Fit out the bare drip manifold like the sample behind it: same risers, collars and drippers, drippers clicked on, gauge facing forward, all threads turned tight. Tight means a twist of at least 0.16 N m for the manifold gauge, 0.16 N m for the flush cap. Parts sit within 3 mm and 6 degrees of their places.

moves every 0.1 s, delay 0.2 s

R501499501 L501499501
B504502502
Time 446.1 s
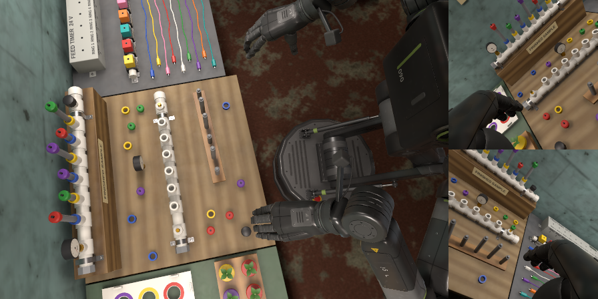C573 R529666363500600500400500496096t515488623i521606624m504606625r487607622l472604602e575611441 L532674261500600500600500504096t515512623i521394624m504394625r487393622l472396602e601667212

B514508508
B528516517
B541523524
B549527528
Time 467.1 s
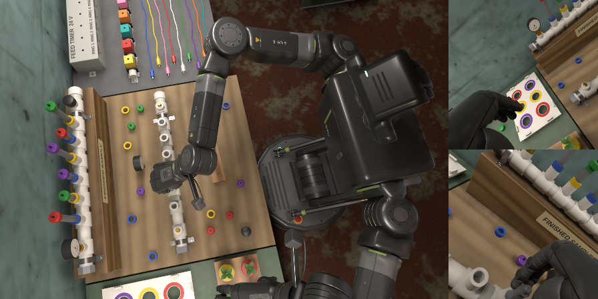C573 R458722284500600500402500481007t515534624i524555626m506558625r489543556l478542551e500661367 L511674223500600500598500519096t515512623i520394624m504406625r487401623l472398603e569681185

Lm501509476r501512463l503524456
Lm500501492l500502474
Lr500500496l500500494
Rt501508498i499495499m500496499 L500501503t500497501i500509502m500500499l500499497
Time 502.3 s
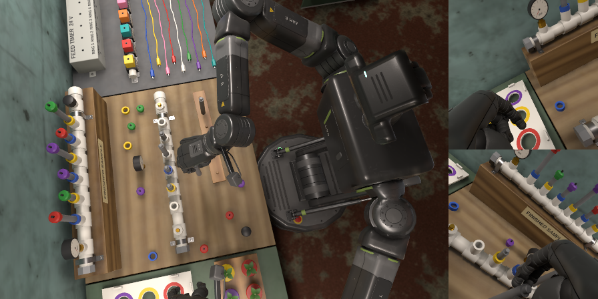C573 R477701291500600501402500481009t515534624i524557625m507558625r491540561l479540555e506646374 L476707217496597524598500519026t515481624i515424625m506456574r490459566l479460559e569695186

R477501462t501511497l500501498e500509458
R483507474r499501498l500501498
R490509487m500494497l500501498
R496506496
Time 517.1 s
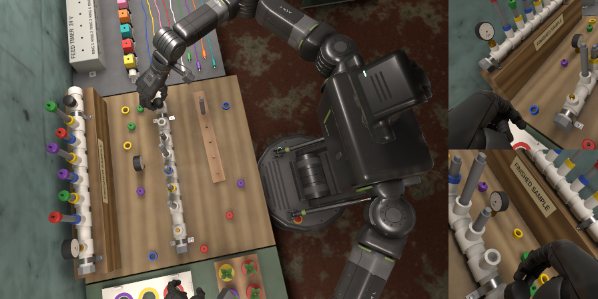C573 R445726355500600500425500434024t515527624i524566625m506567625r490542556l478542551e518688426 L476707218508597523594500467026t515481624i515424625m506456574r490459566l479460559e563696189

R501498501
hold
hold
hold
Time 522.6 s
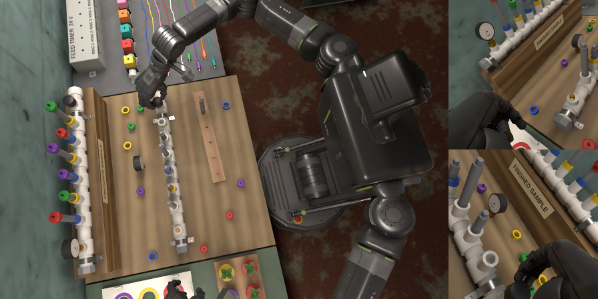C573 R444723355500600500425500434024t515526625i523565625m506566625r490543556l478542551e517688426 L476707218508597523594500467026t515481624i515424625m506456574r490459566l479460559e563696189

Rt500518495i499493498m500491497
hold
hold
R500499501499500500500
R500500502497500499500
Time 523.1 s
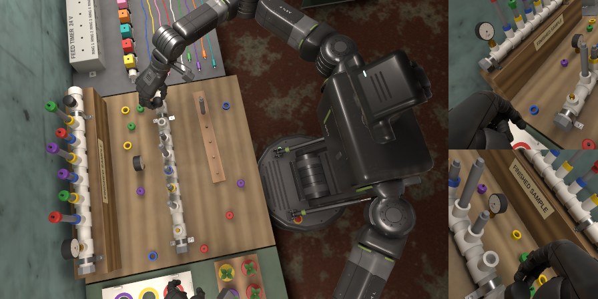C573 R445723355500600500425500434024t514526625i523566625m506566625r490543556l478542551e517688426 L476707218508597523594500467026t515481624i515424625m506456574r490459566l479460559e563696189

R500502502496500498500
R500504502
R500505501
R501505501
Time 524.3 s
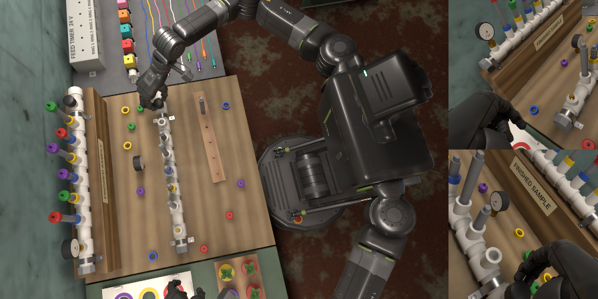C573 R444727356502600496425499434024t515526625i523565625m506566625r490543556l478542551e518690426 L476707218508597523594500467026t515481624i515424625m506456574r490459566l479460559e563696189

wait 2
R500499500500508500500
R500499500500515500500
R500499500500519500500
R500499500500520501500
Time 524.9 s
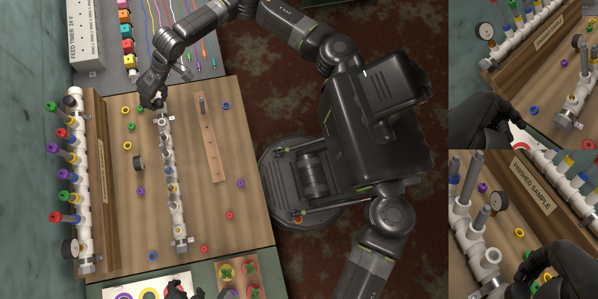C573 R444727356502600496423499436024t514526625i523565625m506566625r490543556l478542551e518690426 L476707218508597523594500467026t515481624i515424625m506456574r490459566l479460559e563696189

R500499500500520501500
R500499500500520500500
R500499500500520500500
R500499500500520500500
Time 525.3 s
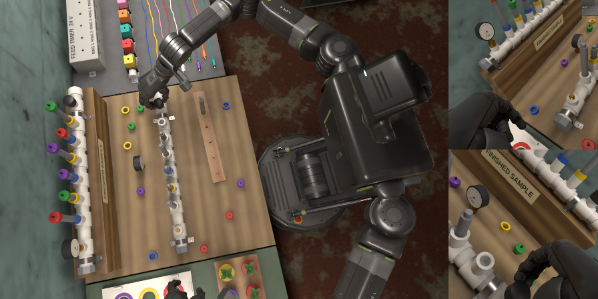C573 R444727356501600496408499461024t514526625i523565625m506566625r490543556l478542551e518689426 L476707218508597523594500467026t515481624i515424625m506456574r490459566l479460559e563696189

R500499500500520500500
R500499500500520500500
R500499500500520500500t503519495e492496491
R500499500500519501500t503514497i499496499m500493498
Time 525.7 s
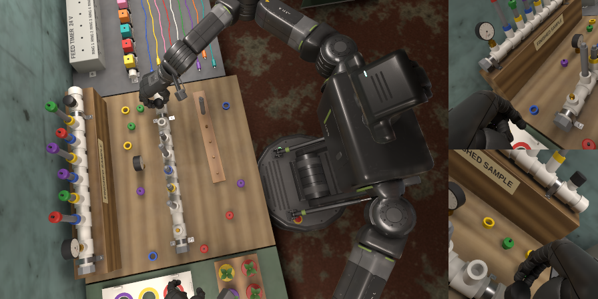C573 R444727356500600496402499483024t514526625i523565625m506566625r490543556l478542551e517689425 L476707218508597523594500467026t515481624i515424625m506456574r490459566l479460559e563696189

R500499500500513500500t501505499i500498499m500498499
R500498500t499500500i500501500m500501500
Rt500499500m500501500
Rt500499500i500502500m500502500
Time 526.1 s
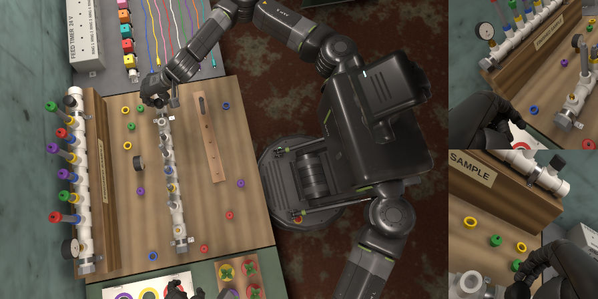C573 R444727356499600496400499506025t514525625i523565625m506566625r490543556l478542551e514688422 L476707218508597523594500467026t515481624i515424625m506456574r490459566l479460559e563696189

Rt501499500i500503500m500503500
R500499500501499500500t501495499i500506500m500506500r500499501l500499501
R495499495501492501500t501489499i500511500m500511500r500499502
R488498489501485501500t501488499i500513500m500512500r500500505l501498505
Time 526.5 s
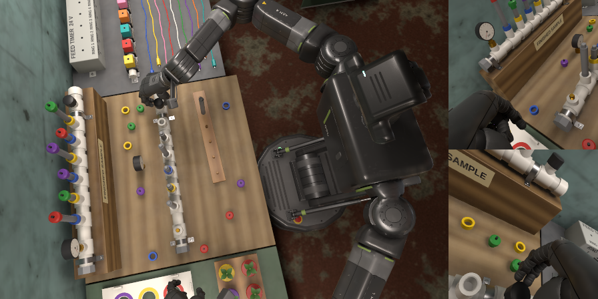C573 R444727356499600496400499507033t514522625i523569625m507570625r490542556l478542551e514688421 L476707218508597523594500467026t515481624i515424625m506456574r490459566l479460559e563696189

R483498485501480500500t501492500r500499504l501499503
R482499485501479500500t501497500r500499507l501499506
R481499490501479500500
R480500496501479501500t499504500r500499504l500499504
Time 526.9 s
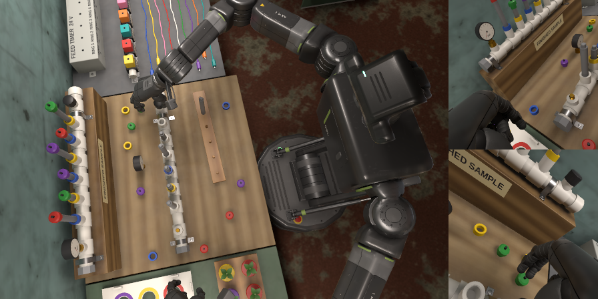C573 R438727351500600497401500484059t516508624i523582625m507582625r490541561l479540556e511688418 L476707218508597523594500467026t515481624i515424625m506456574r490459566l479460559e563696189

R483499504501479501500t497505500r500500502l500500502
R490500512501479501500t494506500r500500501
R500500518501479500500t490504500
R511500518501479500500t490499500e510500514
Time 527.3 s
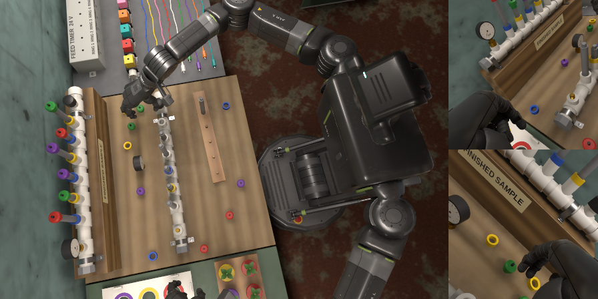C573 R432727349500600499409500458052t521515624i523582625m507582625r490540566l478539560e510689416 L476707217508597523595500467026t515481624i515424625m506456574r490459566l479460559e563696189

R521501511501482500500t492494500e511500515
R526501501500485500500t496491500e510500513
R523501490500491500500t501491500
R516500482t506491501
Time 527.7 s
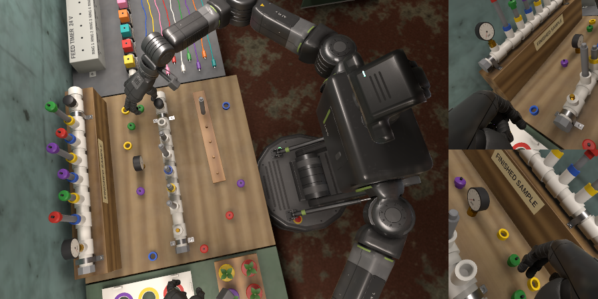C573 R436727354500600500421500439049t508518624i523582625m507582625r490540566l478539560e513689420 L476707218508597523594500467026t515481624i515424625m506456574r490459566l479460559e563696189

R505500478t510495501
R495500478t514502501
R485499485t514509501
R479500493t509516501
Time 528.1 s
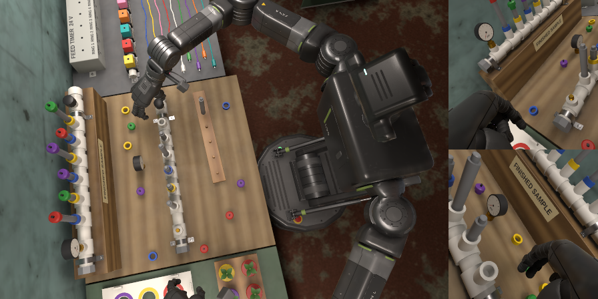C573 R440727349500600500424500435071t511496624i523582625m507582625r490540566l478539560e512690419 L476706218508597523594500467026t515481624i515424625m506456574r490459566l479460559e563696189

R480500507t499517500
R487500519t494514500
R500500524t492507500
R511500522t492501500
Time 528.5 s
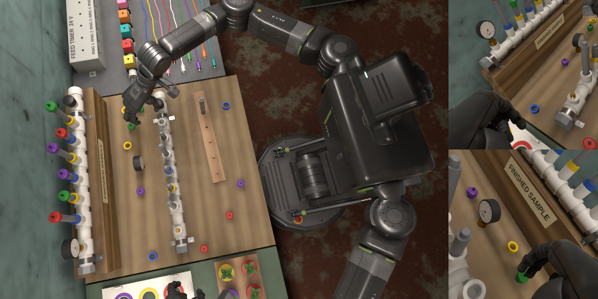C573 R434727347500600500424500435053t524514624i523582625m507582625r490540566l478539560e509690415 L476707217508597523595500467026t515481624i515424625m506456574r490459566l479460559e563696189

R520500513t492495500
R523501503t495488501
R521501492t500482502
R516501483t506478503
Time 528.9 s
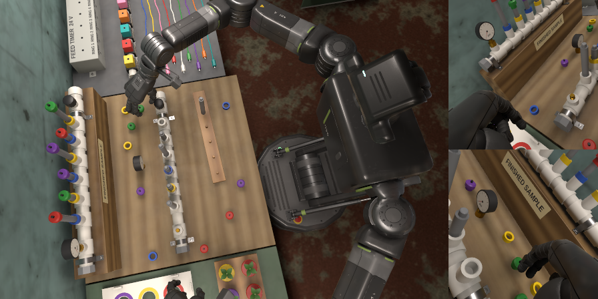C573 R437727353499600500424499435039t508528622i523582625m507582625r490540566l478539560e513690421 L476707218508597523594500467026t515481624i515424625m506456574r490459566l479460559e563696189

R507501478t514477503
R497501477t521486502e487498483
R487500485t525500502
R482500492499500500500t523510501
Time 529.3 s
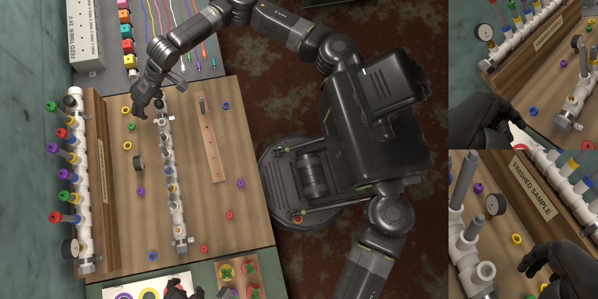C573 R440727350500600501424500435068t501499622i523582625m507582625r490540566l478539560e513690420 L476706219508597523594500467026t515481624i515424625m506456574r490459566l479460559e563696189

R482500502t514519501
R487500514t499521500
R499500522t490516500
R511500523t490510500
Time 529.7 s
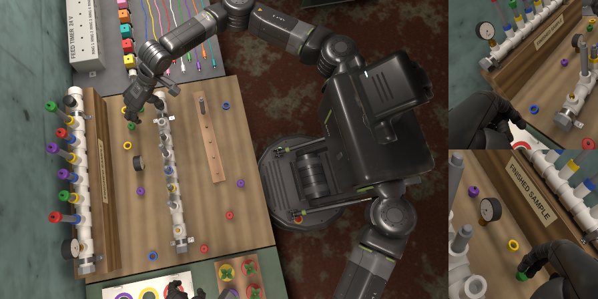C573 R434727347500600500425500434063t535504623i523582625m507582625r490540566l478539560e509690415 L476707217508597523595500467026t515481624i515424625m506456574r490459566l479460559e563696189

R520500516t485500501
R523501508t487489503
R519501504t485479505
Rt486469505
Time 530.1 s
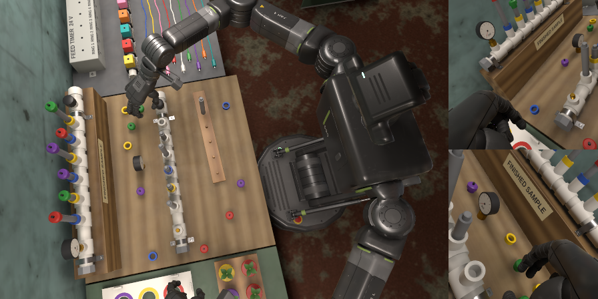C573 R437727352499600499424499434032t526535619i523582625m507582625r490540566l478539560e512690420 L476707217508597523595500467026t515481624i515424625m506456574r490459566l479460559e563696188

Rt488461505
Rt490457503
Rt491455501
R500509506t492453499
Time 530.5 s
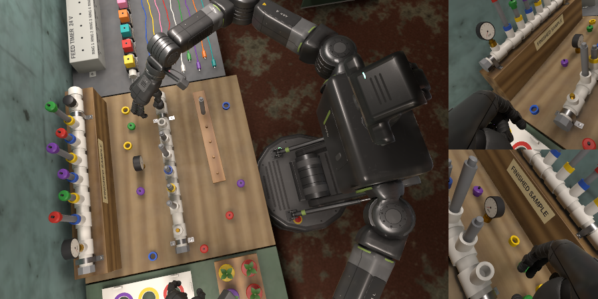C573 R440725351498600499425498434033t516534620i523582625m507582625r490540566l478539560e514690422 L476707217508597523594500467026t515481624i515424625m506456574r490459566l479460559e563696188

R497510500t494460496
R493505492t501490499
R492494487t505516503
R492493487t506523504
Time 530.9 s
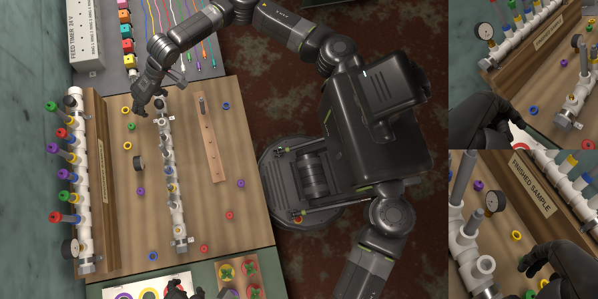C573 R439728352500600500424500435080t508487620i523582625m507582625r490540566l478539560e514690421 L476707218508597523594500467026t515481624i515424625m506456574r490459566l479460559e562696189

R491493487t505520502
R491491486t506524501
R495492491t505523500
R502492501t504517499
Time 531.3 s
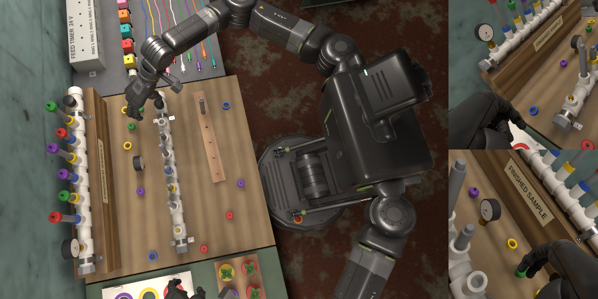C573 R436725348500600500424500434067t512500624i523582625m507582625r490540566l478539560e511690417 L476706218508597523594500467026t515481624i515424625m506456574r490459566l479460559e563696189

R510492511t501503500e508495512
R516496518t499495500
R518498520t498492501
R517500519
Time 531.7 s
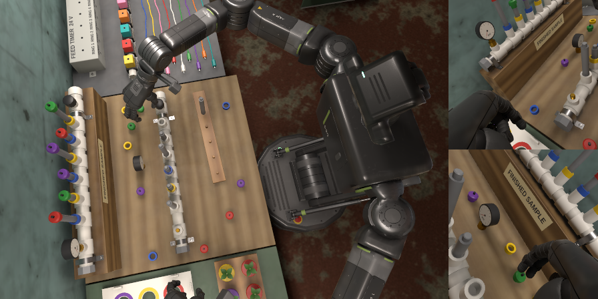C573 R438722349500600500425500434050t516517624i523582625m507582625r490540566l478539560e511688418 L476707218508597523594500467026t515481624i515424625m506456574r490459566l479460559e563696189

R516499518
R513503514
R508510508
R503514503
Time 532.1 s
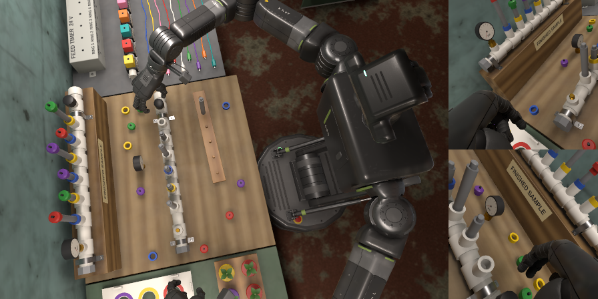C573 R443723355500600500424500434056t515511624i523582625m507582625r490540566l478539560e516688424 L476707218508597523594500467026t515481624i515424625m506456574r490459566l479460559e563696189

R501513501
R501508500
hold
R501500500
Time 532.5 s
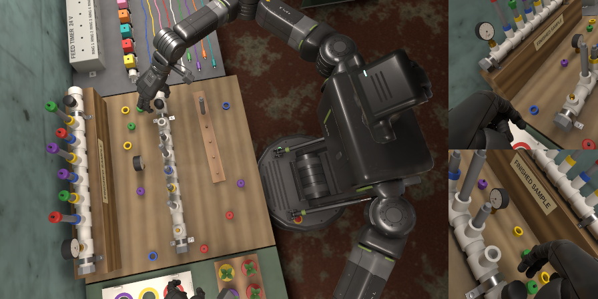C573 R444728356500600500424500434056t515511624i523582625m507582625r490540566l478539560e518690426 L476707218508597523594500467026t515481624i515424625m506456574r490459566l479460559e563696189

hold
hold
R499498492
R496497485
R494497479
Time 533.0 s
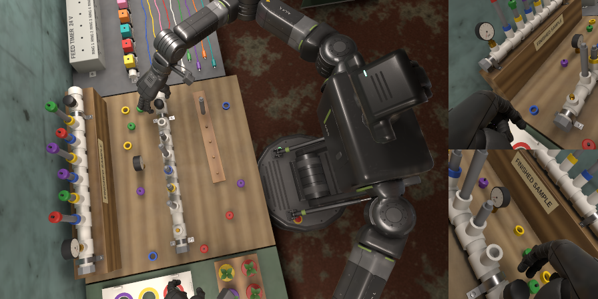C573 R444728356500600500424500434056t515511624i523582625m507582625r490540566l478539560e518690426 L476707218508597523594500467026t515481624i515424625m506456574r490459566l479460559e563696189

R492498480
R489499482
R484499485t500505500
R480499493t499509500e488498483
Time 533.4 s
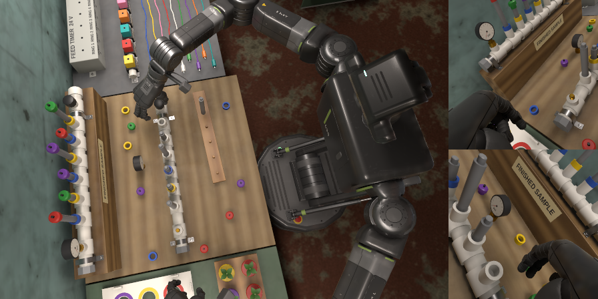C573 R442728349500600500424500434062t515505624i523582625m507582625r490540566l478539560e514691421 L476707218508597523594500467026t515481624i515424625m506456574r490459566l479460559e563696189

R478499503t495511500e492497488
R483499514t492509499e498497497
R490499522t490505499
R502499526t493500499
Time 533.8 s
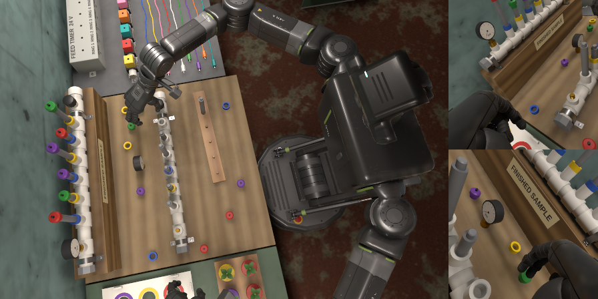C573 R435728346500600500424500435053t521514624i523582625m507582625r490540566l478539560e510690415 L476707217508597523595500467026t515481624i515424625m506456574r490459566l479460559e563696189

R513499524t496497500
R524499515t498495501
R530500505t502501501i500497500m500497500
R526500502t504502500i500495500m500495500
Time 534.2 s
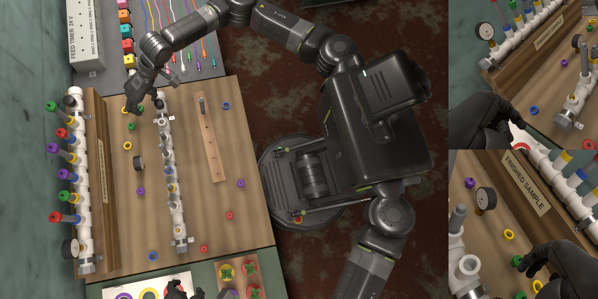C573 R437728355500600500424500435052t511515624i523582625m507582625r490540566l478539560e514690421 L476707218508597523594500467026t515481624i515424625m506456574r490459566l479460559e563696189

R517501503t504500500
R507500504t503502500i500499500m500499500
Rt502508500i500497500m500498500r500500499l501500498
Rt501502500i500499500m500499500r500499500l501500500
